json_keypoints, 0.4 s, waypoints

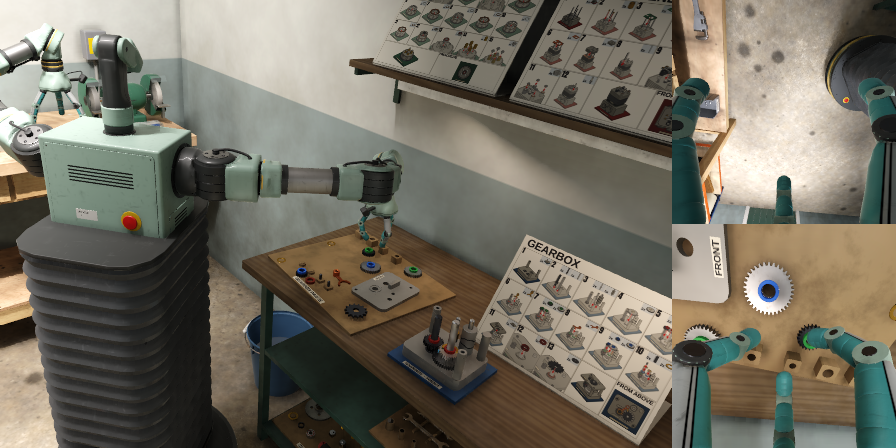R 411 -594 92, -1 0 -100, 88 48 0, 52, tips 0 -34 147, 29 17 147, -29 17 147. L 460 449 321, 0 0 -100, 0 -100 0, 142, tips 0 82 147, 71 -41 147, -71 -41 147. Base. Camera -1051 -624 842, 89 10 -44, 15 -98 9
{"right": {"points": [411.6, -594.5, 212.1, 379.4, -611.2, 92.2, 442.5, -577.0, 92.0], "thumb": [0.0, -33.8, 146.7], "index": [29.1, 17.0, 146.8], "middle": [-29.5, 17.3, 146.6]}, "left": {"points": [460.5, 449.4, 440.6, 460.3, 368.3, 320.6, 460.3, 530.4, 320.6], "thumb": [0.0, 82.0, 146.6], "index": [71.1, -41.0, 146.5], "middle": [-71.1, -41.0, 146.5]}, "base": [0.0, 0.0, 0.000]}

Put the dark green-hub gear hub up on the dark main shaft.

{"right": {"points": [451.7, -571.9, 190.4, 420.4, -588.4, 70.2, 483.3, -553.5, 70.6], "thumb": [0.0, -33.2, 146.7], "index": [29.1, 17.2, 146.7], "middle": [-29.2, 17.6, 146.5]}, "left": {"points": [460.3, 449.8, 440.6, 460.2, 368.6, 320.7, 460.2, 530.7, 320.5]}, "base": [-0.1, 0.2, 0.000]}
